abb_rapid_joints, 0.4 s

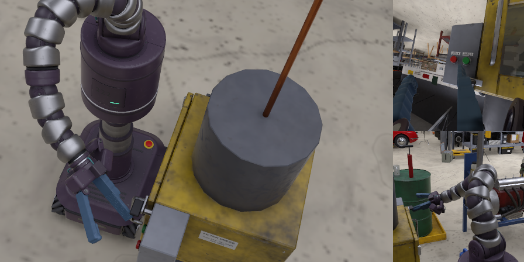R joints -16 13 30 25 40 13 -148, 641 235 1142, 38 83 -41, -91 27 -31, 116. Torso joints 305. Camera 1294 375 2632, -56 -2 -83, -27 95 16
MoveAbsJ [-15.6,12.8,29.9,24.5,40.0,12.6,-148.5], vmax, fine, tool0;
g_MoveTo 116.0;
Set_torso [304.5];

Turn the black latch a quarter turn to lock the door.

MoveAbsJ [-7.3,12.6,29.8,25.5,34.5,13.5,-148.4], vmax, fine, tool0;
